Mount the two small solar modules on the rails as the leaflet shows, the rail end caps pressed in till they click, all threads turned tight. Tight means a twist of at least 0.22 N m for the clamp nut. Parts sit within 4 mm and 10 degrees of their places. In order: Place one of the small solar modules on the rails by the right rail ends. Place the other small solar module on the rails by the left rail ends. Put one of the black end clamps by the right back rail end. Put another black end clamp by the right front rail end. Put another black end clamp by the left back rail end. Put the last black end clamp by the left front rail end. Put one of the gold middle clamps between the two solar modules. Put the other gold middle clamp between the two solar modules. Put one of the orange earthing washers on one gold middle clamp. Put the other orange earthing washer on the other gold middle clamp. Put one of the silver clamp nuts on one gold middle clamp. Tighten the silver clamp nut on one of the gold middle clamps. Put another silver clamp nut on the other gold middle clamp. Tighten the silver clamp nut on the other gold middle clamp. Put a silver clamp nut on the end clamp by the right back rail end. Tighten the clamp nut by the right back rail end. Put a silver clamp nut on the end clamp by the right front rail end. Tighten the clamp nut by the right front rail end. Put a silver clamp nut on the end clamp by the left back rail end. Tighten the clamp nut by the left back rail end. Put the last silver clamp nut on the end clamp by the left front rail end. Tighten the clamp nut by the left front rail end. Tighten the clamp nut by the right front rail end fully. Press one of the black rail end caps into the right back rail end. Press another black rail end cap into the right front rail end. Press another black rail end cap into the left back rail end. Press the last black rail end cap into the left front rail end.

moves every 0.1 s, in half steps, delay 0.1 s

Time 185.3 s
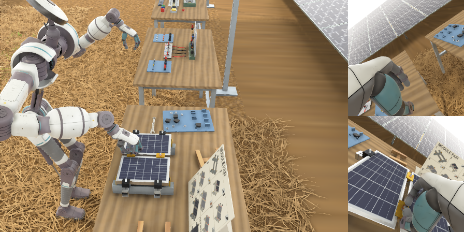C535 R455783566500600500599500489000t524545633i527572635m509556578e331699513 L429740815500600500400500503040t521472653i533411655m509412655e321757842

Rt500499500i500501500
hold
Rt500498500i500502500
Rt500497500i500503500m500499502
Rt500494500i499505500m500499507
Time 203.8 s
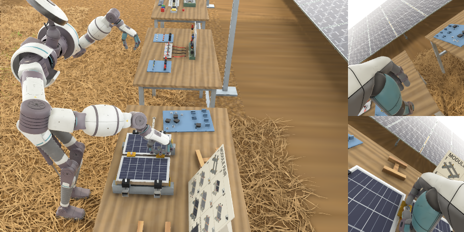C535 R493784566499600499600501501006t524540633i526577635m509554592e367695520 L429740815500600500400500503040t521472653i533411655m509412655e321758842

R502498498502444498500
R503500496502446500500
R503502496502448500500
R504500499502444500500
R504498501502440500500e523538510
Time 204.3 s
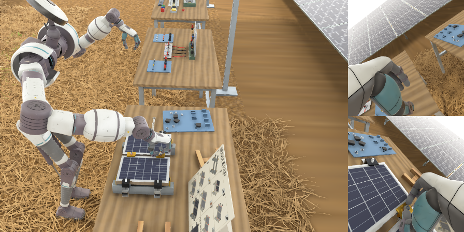C535 R493784566500600499587501549006t524540633i526577635m509554592e367696520 L429740815500600500400500503040t521472653i533411655m509412655e321757842

R502498502502436500500
R500502502502430500500
R502504502500420502500
R502500502500412502500
R502500502500402502500
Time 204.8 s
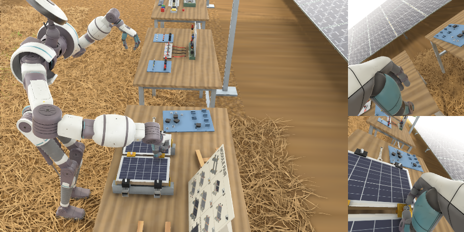C535 R493784566501600500541500591006t524540633i526577635m509554592e377704525 L429740815500600500400500503040t521472653i533411655m509412655e320757842

R502500502500396502500e602516563
R501502504498392502500
R499502504496392501500t500501500i500499500e605496574
R499502504495412503500t500505500i501496500
R500498502495442503500i501495500e555488544
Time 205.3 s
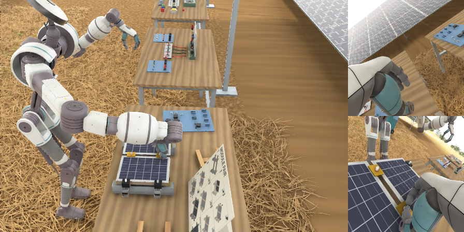C535 R493784567502600501446500584004t525540633i527576635m509554592e404707542 L430740815500600500400500503040t521472653i533411655m509412655e321757842

R498498498495482503500t500499500i501495500
R498500498497516504500i500495500
R498502498498556502500t500504498i500497498
R503502496498588500500t501510496i501494496m500500497e429496441
R501500492500606500500t502515493i502491494m500499496
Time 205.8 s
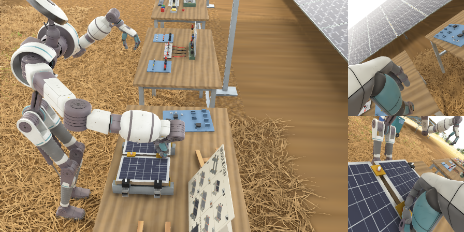C535 R494785567500600499469501595002t524541633i527571635m509554592e399707538 L430740815500600500400500503040t521472653i533411655m509412655e321757842

R499500494502610500500t502513494m500500496e397488429
R497500495502606498500i502489495m500500496
R497500495500602498500t503513495m500500496
R496500497502592498500m500500496e418478459
R496500497503578496500
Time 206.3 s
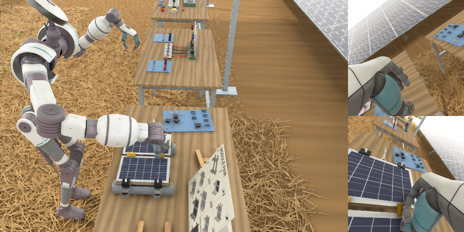C535 R494785566498600499550502587000t523542633i527572635m509554585e380704526 L429740815500600500400500503040t521472653i533411655m509412655e321758842

R496500499501568496500t503513494i502489494m500500496
R496502499500564498500
R496502499500562500500m500500497
R498502502500558500500m500501498
R498502502500556498500
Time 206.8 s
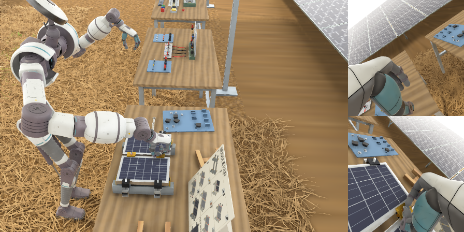C535 R493784566499600500590501544000t523543634i527572636m509554580e368700521 L429740815500600500400500503040t521472653i533411655m509412655e320757842

R498500502500556498500m500502498
R498500502500558498500
R497500504498560500500
R497500504498562500500
R499500504498570498500
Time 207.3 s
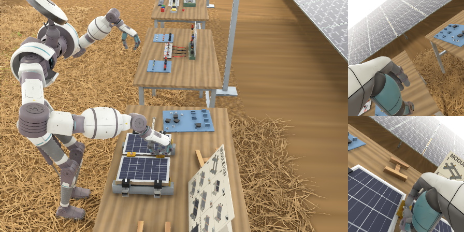C535 R493784566499600500600501494001t523543634i527572636m509556578e365699520 L429740815500600500400500503040t521472653i533411655m509412655e320757842

R499500504500580498500e540500515
R499500504500590500500
R499500504498600500500
R499500504498608500500e591506545
R501500504498610500500
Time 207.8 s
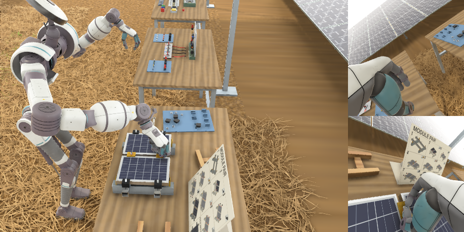C535 R492785566500600501566501425001t523543634i527572636m509556578e376701524 L429740815500600500400500503040t521472653i533411655m509412655e320757842

R501500504498610502500e599508559
R501500504498610502500
R504500503498610502500e588518565
R504500503500610502500
R504500503500602502500e567510557
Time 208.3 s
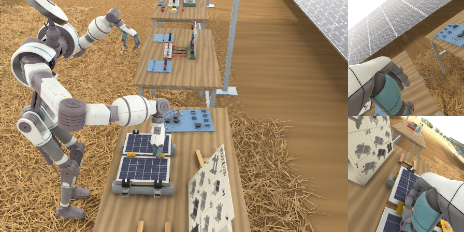C535 R492785567501600501474501403001t523543634i527572636m509556578e399704538 L429740815500600500400500503040t521472653i533411655m509412655e321757842

R504500501498576502500e551490544
R504500501498548502500e532482528
R502498498498522502500
R502500498
Rt503512494
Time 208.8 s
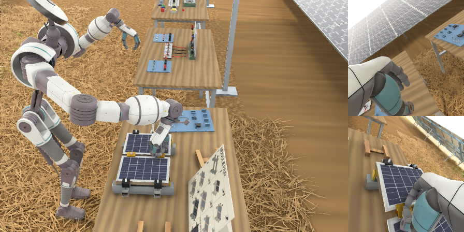C535 R492785567500600500432500427001t523543634i527572636m509556578e410704547 L429740815500600500400500503040t521472653i533411655m509412655e321757842

Rt503511495
R502498498500498500500t502507497i501492496
R502496498500490500500t500502499i500498499e498478498
R502494498500470498500t500499500i500501500e492462490
R503494496500436498500
R501498496500406500500t500498500i500501500e451470457
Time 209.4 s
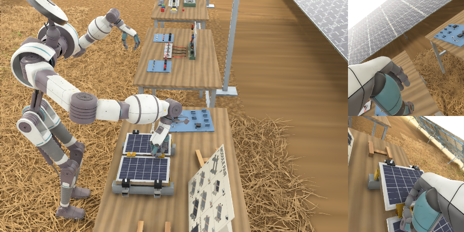C535 R492784567500600500444500417002t523542633i527574636m509556578e407698545 L430740815500600500400500503040t521472653i533411655m509412655e321757842

R497500495498392500500t500498500
R499498496498388498500t500497500i500503500
R499500496500390498500m500499502
R500498498500390498500t500499500m500499507
R502500498500388498500e401496441
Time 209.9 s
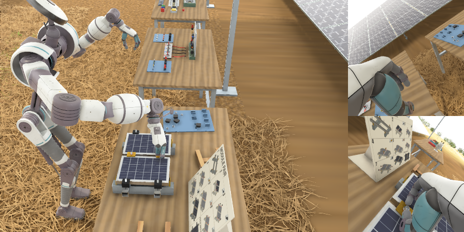C535 R492784566499600500536500407006t523539633i527576636m509556579e388695530 L429740815500600500400500503040t521472653i533411655m509412655e320757842

R500500498502390498500t501500500m500500507
R500498498502398498500m500500507
R500498498503406496500m500500506e428500469
R502500498503418496500m500499505
R502500498504430499500
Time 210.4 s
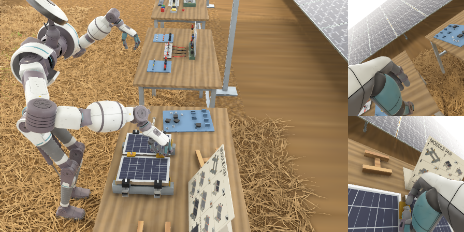C535 R492784566498600499594501465006t524539633i527577636m509555590e371695522 L429740815500600500400500503040t521472653i533411655m509412655e321757842

R502500498504436499500
R502500498502440498500
R502500498502442498500e498494500
R502502498502444500500
R502500498502446500500
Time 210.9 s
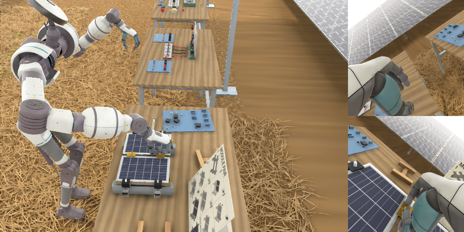C535 R493784566500600499596501527006t524539633i527577636m509554593e367694520 L429740815500600500400500503040t521472653i533411655m509412655e321757842

R502502500502446500500
R502500500502442500500e519536507
R502498500502438500500e525550511
R500500500502436500500
R502500500500428500500
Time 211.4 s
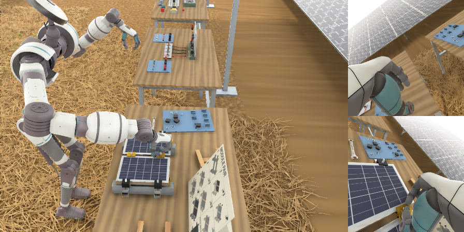C535 R493784566500600500574500568006t524539633i527577636m509554593e370701522 L429740815500600500400500503040t521472653i533411655m509412655e320757842

R502500502500416502500
R501500504500406502500
R501500504498398502500e600514557
R501502504498392502500
R500502502498390502500e608504574
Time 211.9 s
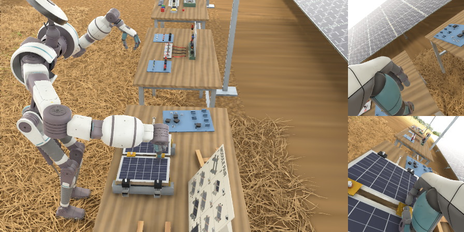C535 R493784567501600500496500600006t524539633i527577636m509554593e393708534 L429740815500600500400500503040t521472653i533411655m509412655e321757842

R498504502497400504500t500503500i500497500e595492572
R500500502495426503500t500505500i500494500
R500498500495462503500
R498500498495500503500t500499500i501494500
R498500498496536501500t500503498i501496498m500500499
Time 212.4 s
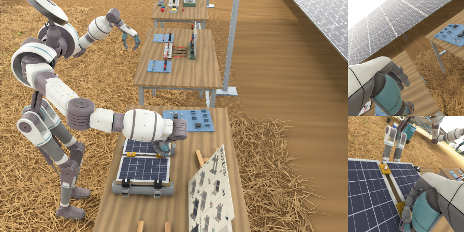C535 R493785567501600501438499578002t525541634i527573636m509554593e406707544 L430740815500600500400500503040t521472653i533411655m509412655e321757842

R501500496498574502500t501508496i502493495m500500497e445494454
R501500494500598500500t501514493i502490493m500499496
R501500494500608500500m500500496e401490429
R499498494502608498500t501511495i501490495m500500496
R499498494502604498500t501508497i501493497m500500496e397482441
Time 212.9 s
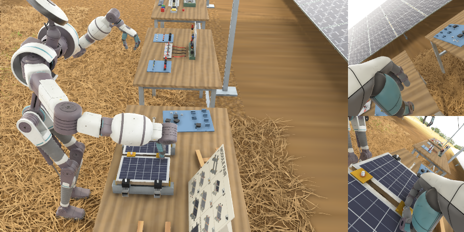C535 R494785567499600499507501600000t524542633i527571635m509554588e387706530 L429740815500600500400500503040t521472653i533411655m509412655e321758842

R499498496502598498500t501505498i501495498m500500496
R499500496500584498500t501503499i501496499m500501498
R498500498501572496500
R496500497500566498500m500500502e453478479
R496500497500564498500i500497498
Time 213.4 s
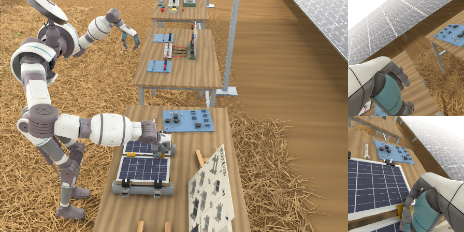C535 R494785566499600500574501567001t524542634i527571636m509555584e370701521 L429740815500600500400500503040t521472653i533411655m509412655e321757842

R496500497500560498500m500500502
R496500499500558498500
R498500500500556498500m500500501
R498500500498558500500
R498500500498560500500
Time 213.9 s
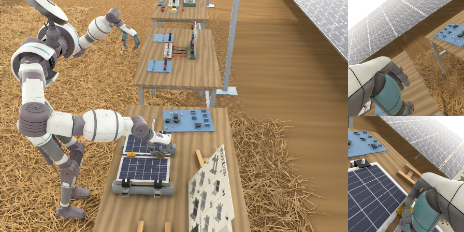C535 R493785566499600501597501526001t524542633i527572636m509554587e366699520 L429740815500600500400500503040t521472653i533411655m509412655e321757842

R498498500498560498500
R498498500498564498500
R498498500500576500500
R498498502500586500500e547502519
R498498502498596500500
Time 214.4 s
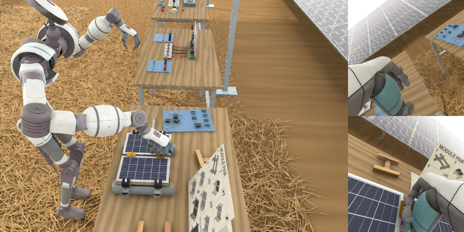C535 R493785566499600501595501469001t524542634i527572636m509554587e368700521 L429740815500600500400500503040t521472653i533411655m509412655e321757842

R498498502498604500500e584502540
R498498502498608500500
R500498502498610502500e598508556
R499498504498610502500
R499498504498610502500e590516563
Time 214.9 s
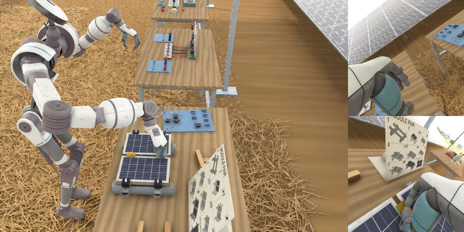C535 R492785566500600502533502405001t524542634i527572636m509554587e388701530 L430740815500600500400500503040t521472653i533411655m509412655e321757842

R499498504498610502500
R501498504497608504500e574518562
R502498502497590504500e558500551
R502498502498562502500e540484536
R500498502498534502500
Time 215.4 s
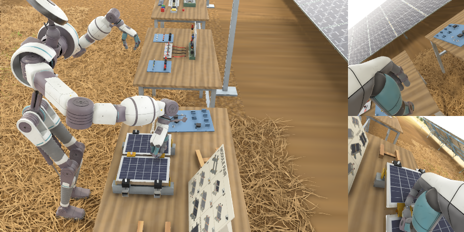C535 R492785567500600501439501421001t524542634i527572636m509554587e408704546 L430740815500600500400500503040t521472653i533411655m509412655e321757842

hold
hold
R502496500500490500500e500478498
R500494500500476498500t500501499i500498499e497462493
R500492498500442498500t500499500i500500499
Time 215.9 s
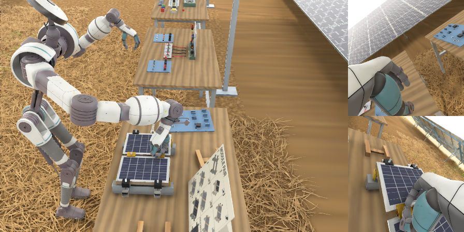C535 R492785567500600500435500424001t524542633i527572636m509554587e409700546 L429740815500600500400500503040t521472653i533411655m509412655e321757842

R501494496500410500500i500501500e455466459
R499496496498394500500t500498500
R498498498498390498500t500498500i500501500
R498500498500390498500t500497500i500502500
R501500496500390498500t500498500i500503499
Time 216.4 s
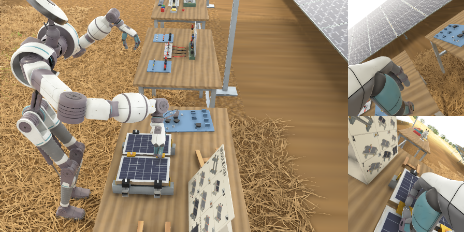C535 R492784566499600500513500401004t524540633i527574636m509554587e393695534 L429740815500600500400500503040t521472653i533411655m509412655e320757842

R503500496500390498500t500499500m500500502e403498442
R501500496502390498500m500500504
R502498498502396498500t500501500m500500504
R500500498503404496500m500500503e423500466
R502500498503416496500
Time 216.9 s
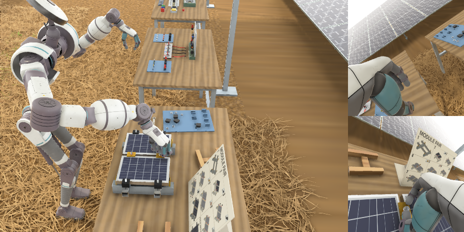C535 R493784566498600499589501455006t524539633i527577635m509554591e372695522 L429740815500600500400500503040t521472653i533411655m509412655e321757842

R502500498504428499500m500500501
R502502498504436501500
R502500498502440498500
R502500498502442498500e498494500
R500500498502446500500
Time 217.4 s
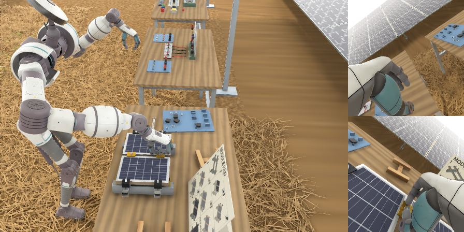C535 R493784566500600499599501516005t525540633i527577635m509554592e366695520 L429740815500600500400500503040t521472653i533411655m509412655e321757842

R503498496502448500500
R502502498502446500500
R504500499502442500500e519534507
R504500501502438500500e525548511
R500502500502436500500
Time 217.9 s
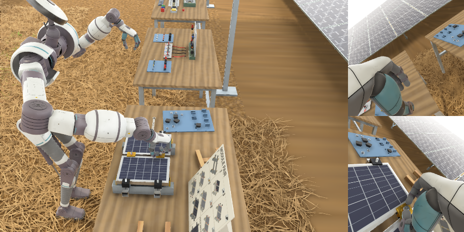C535 R494784566500600499579500561005t524540633i527577635m509554592e370700522 L429740815500600500400500503040t521472653i533411655m509412655e320757842

R500502500502430502500
R502498502500418502500
R501500504500410502500
R501502504500400502500
R502502502498394502500e606510566
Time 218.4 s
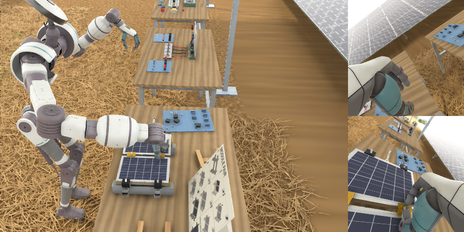C535 R493784567501600500520500598005t524540633i527577635m509554592e387707530 L429740815500600500400500503040t521472653i533411655m509412655e320757842

R500502502498390502500
R500500502497396504500t500502500i500499500e598492575
R497502504495420503500t500505500i500496500
R500498502495452503500
R498500498495492503500t499499500i500496501
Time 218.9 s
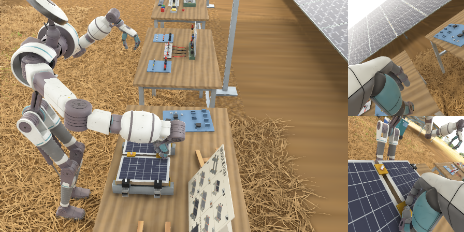C535 R493785567501600501440500580003t525541634i527574635m509554592e406707544 L430740815500600500400500503040t521472653i533411655m509412655e321757842

R500500498497530504500i500496500e486496487
R500502498498568502500t499501499i500500499
R501500496498594500500t501506497i501497497m500500499e422494437
R499500494500608500500t501511495i501493496m500500496
R499498494502610498500t502513494i502489495e395486430
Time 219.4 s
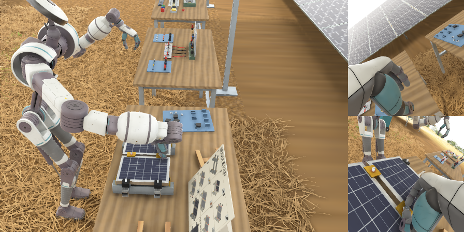C535 R494785567499600499483501599001t524541633i527572634m509554592e393706534 L430740815500600500400500503040t521472653i533411655m509412655e321757842

R497498493502606498500m500500496
R497498495500598498500m500500496
R496500497500586498500m500500496e422478459
R496500497501574496500m500500496
R496500497500568498500
